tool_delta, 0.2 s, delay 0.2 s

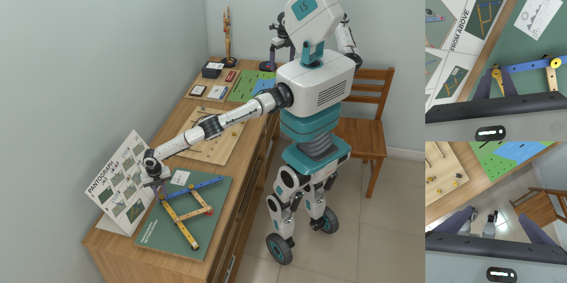R 311 1012 1778, 0 100 0, 85 0 53, 128. L -342 1280 1086, 0 100 0, 94 0 34, 25. Base. Camera 1344, -5 66 75, 100 8 0

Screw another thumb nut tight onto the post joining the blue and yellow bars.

L500500500500500565492 B500500500
